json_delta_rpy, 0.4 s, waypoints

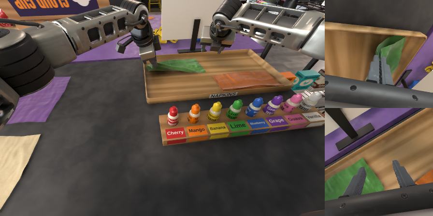R 667 -298 93, 60 -22 -77, -34 -94 0, 58. L 633 -50 68, 33 -26 -91, 94 -1 35, 2. Base. Head -8 48. Camera 118 -11 367, 66 -9 -74, -14 -99 0

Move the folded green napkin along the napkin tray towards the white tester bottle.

{"right": {"position": {"x": 0.0, "y": 0.1, "z": 0.0}}, "left": {"position": {"x": -6.7, "y": 1.4, "z": 10.2}, "rotation": {"roll": 0.0, "pitch": 0.1, "yaw": 0.0}, "grip": 0.00}, "head": {"pan": -0.1, "tilt": -0.1}}
